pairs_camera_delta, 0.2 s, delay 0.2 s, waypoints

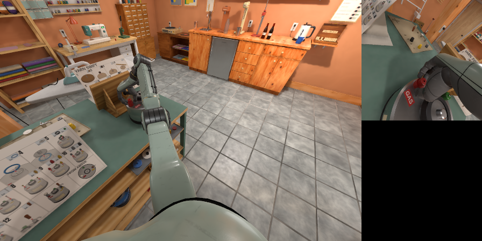R -320 -119 782, 0 71 71, -100 1 -1, 33, tips 20 30 149, 31 82 150, 9 82 150, -13 48 79. Base. Head 21 45. Camera 638, 0 -71 -71

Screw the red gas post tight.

position x=+1 y=+0 z=+2 rotation rx=-0.1 ry=+0.5 rz=+0.5 grip=+1 thumb thumb_x=+1 thumb_y=+0 thumb_z=+0 index index_x=+0 index_y=-1 index_z=+0 middle middle_x=+0 middle_y=-1 middle_z=+0 ring ring_x=+0 ring_y=+0 ring_z=-1 | base forward=+0 left=+0 turn_left=+0.0 | head pan=+0.6 tilt=-0.2
